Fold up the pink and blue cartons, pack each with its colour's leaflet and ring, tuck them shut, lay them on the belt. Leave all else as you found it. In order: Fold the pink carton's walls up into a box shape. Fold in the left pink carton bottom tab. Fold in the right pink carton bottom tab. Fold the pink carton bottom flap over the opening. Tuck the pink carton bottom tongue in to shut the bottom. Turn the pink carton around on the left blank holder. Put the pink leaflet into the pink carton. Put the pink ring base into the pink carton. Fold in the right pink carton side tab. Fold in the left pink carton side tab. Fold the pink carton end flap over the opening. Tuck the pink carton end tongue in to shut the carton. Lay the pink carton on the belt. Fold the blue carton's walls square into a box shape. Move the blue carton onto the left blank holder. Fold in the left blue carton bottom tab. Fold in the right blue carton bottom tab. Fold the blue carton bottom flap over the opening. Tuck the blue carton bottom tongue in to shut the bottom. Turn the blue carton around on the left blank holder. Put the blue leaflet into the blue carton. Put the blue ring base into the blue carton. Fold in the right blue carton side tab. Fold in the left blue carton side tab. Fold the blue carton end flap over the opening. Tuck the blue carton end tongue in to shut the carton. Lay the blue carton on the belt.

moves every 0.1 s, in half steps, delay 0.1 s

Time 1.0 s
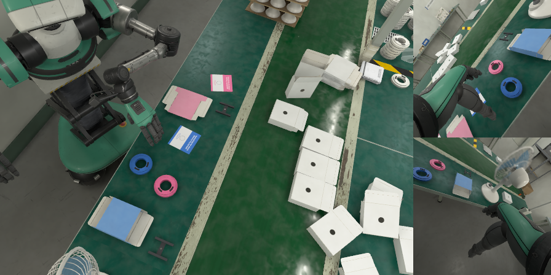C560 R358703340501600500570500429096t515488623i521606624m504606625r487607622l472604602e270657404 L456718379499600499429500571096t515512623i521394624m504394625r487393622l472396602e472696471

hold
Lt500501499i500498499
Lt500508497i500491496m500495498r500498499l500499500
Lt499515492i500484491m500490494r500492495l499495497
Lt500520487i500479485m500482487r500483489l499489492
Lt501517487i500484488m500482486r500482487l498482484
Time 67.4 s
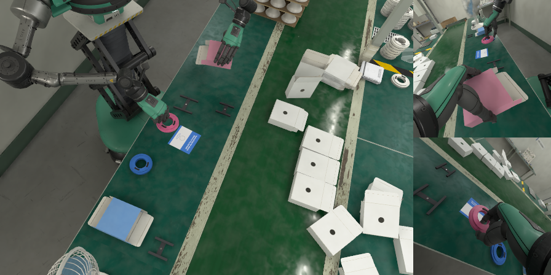C560 R466733403499600500592501461007t515532624i515564625m507545563r490543555l478542551e357673404 L526720485466594500520507598096t515517621i522391623m504391624r487392621l472394601e508672580

B472472498
B478477498
B487486499
hold
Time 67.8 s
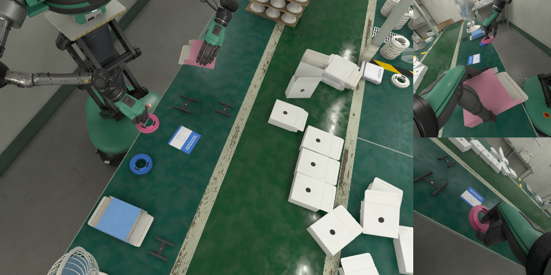C560 R447733402501600500592499460007t515532624i515564625m507545563r490543555l478542551e341673403 L508719483467594501520506598096t515517621i522391623m504391624r487392621l472394601e493672579

hold
hold
hold
hold
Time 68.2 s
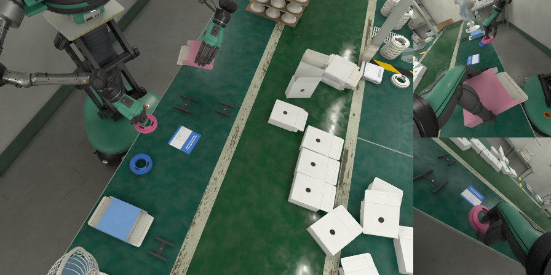C560 R447733402500600500592500461007t515532624i515564625m507545563r490543555l478542551e339673403 L508720483466594501520507598096t515517621i522391623m504391624r487392621l472394601e491672579

hold
hold
hold
L488512464498506495500
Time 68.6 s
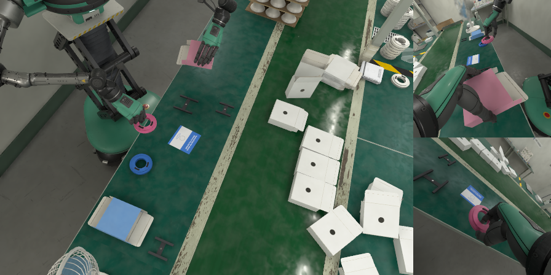C560 R446733402500600500592500460007t515532624i515564625m507545563r490543555l478542551e339673403 L507719483466594501520507598096t515517621i522391623m504391624r487392621l472394601e491672579

L472522427497514489500t498488503m499506501
L462530405496518486500
R500502504 L464532404496516486500r500505502
R506510542 L466536410496516486500t499488503
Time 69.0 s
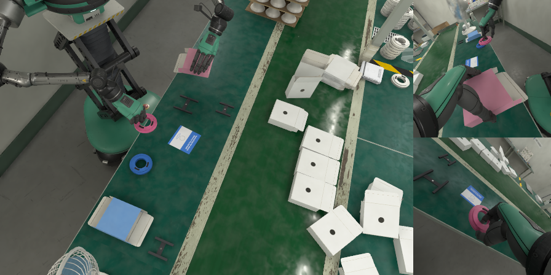C560 R446733402500600500592500460007t515532624i515564625m507545563r490543555l478542551e339673403 L503723472472596502528507596096t515516621i521391623m504391625r487392621l472394601e492678569

R512518585 L468542413496516486500m500507501r501506502
R514524609 L470550419495516488500r501508502
R515524612 L470558423495516488500
R514526609 L473570434497512489500
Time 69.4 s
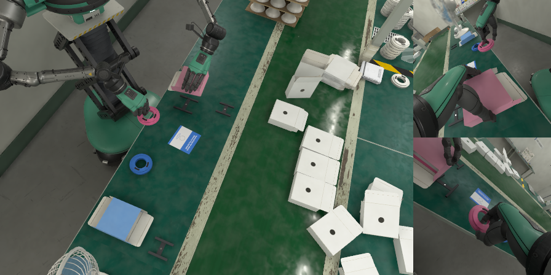C560 R448736416500600500592500461007t515532624i515564625m507545563r490543555l478542551e343679405 L497732453480598502539506592096t515516621i521391623m503391625r487392621l472394601e491684552

R514526609500498500500 L478578446498508492500e480520441
R514526609e549544527 L488572468497504496500
R514524609e551544531 L494554485
R514524606e551544536 L498532499
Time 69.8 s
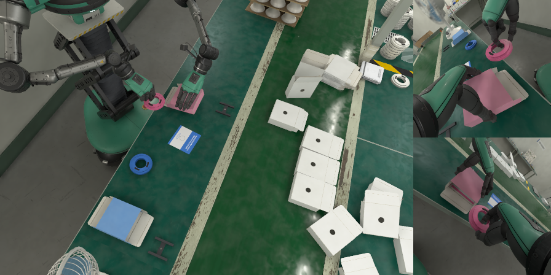C560 R451742438500600500592500461007t515532624i515564625m507545563r490543555l478542551e352688410 L492747442485599502546505589096t515516621i522390623m503391625r487393621l472394601e487688539

R512522596 L498520503501500498500t497488503i499507502m501507501r501506502
R511514561
R506508526
R502504505
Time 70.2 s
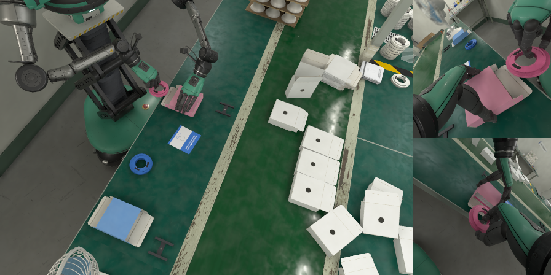C560 R454746457500600499592500461007t515532624i515564625m507545563r490543555l478542551e361696417 L492749441486599500546507589096t516517621i521388622m504392624r487393622l472394601e486689538

Lt496487503i500506502m500505501
hold
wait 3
R502500497
hold
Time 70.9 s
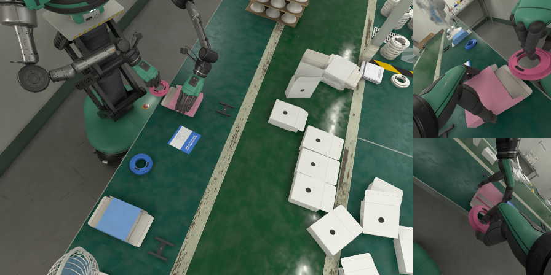C560 R454747457500600500592500461007t515532624i515564625m507545563r490543555l478542551e361697417 L492749441486599500546507589096t516517621i521388622m504392624r488393622l472394601e486689538

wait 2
R527512485500498500500
R555524471t501511497i502488496 Lt495488503r500504501
R570524466i502488497
R567514471t501510497 Lt496489503m501504501
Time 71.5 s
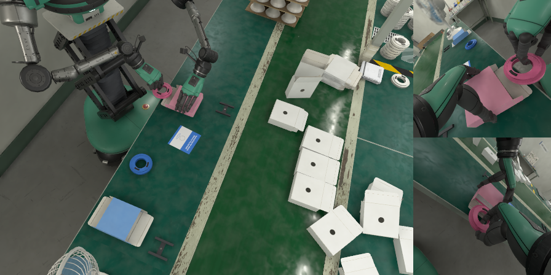C560 R459749455500600499593500462007t515532624i515564625m507545563r490543555l478542551e364697418 L492749441486599500546507589096t516517621i521388622m504392624r487393622l472394601e486689538

R556508479i502489497
R541508484t500508498i501491498
R518508492t500503499i500497499
R501504498497500496500t500499500i500501500e497496496
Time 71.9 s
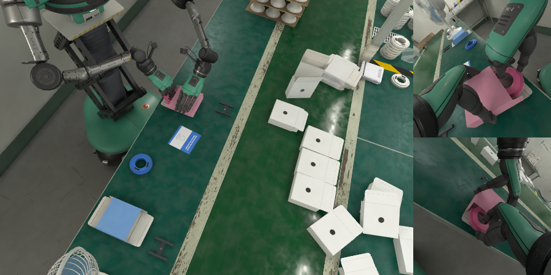C560 R470751450499600500593500462008t515532624i515564625m507545563r490543555l478542551e372697420 L492749441486599500546507589096t515518621i521388622m504392624r487393622l472394601e486689538

R493502501491500479500t500499500
R492502502485500457500
R492498502480500445500
R494494503479500444500t500496500i500503500
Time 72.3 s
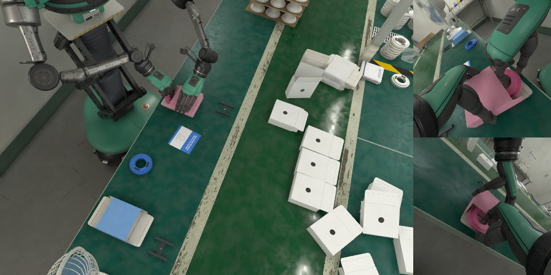C560 R471752450514599494591485463010t515530624i515566626m507545563r490543555l478542551e367698420 L492749441486599500546507589096t515518620i521388622m505392625r487393622l472394601e486689538

R494492503479500444500t501488500i500510499m500499505r500499502l500499501e446528522
R491494504479500444500t501487500i500511499m500499506r500498506l501498505e451526525
R494496503479500444500t500491500i500507500m500500506r500498504l500498504e464524528
R501498498480500450500t500497500m499500506r500499507l501499506
